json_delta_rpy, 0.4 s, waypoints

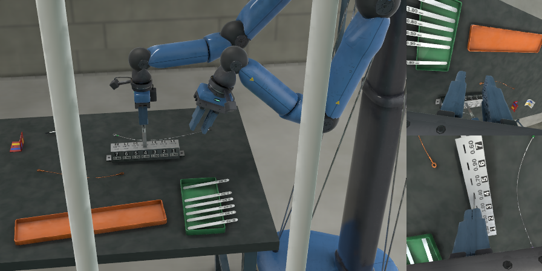R 659 -145 154, 1 0 -100, -13 -99 0, 0. L 538 155 298, 42 -5 -91, 91 -3 42, 26. Base. Camera 862 1617 1242, -19 -82 -55, -97 22 0

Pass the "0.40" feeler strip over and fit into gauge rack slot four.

{"right": {"position": {"x": 0.1, "y": 0.1, "z": -0.6}, "rotation": {"roll": 0.3, "pitch": 0.4, "yaw": 0.7}, "grip": 0.28}, "left": {"position": {"x": 0.3, "y": 0.0, "z": -0.1}}, "base": {"forward": 0.3, "left": 0.3, "turn_left": 0.0}}
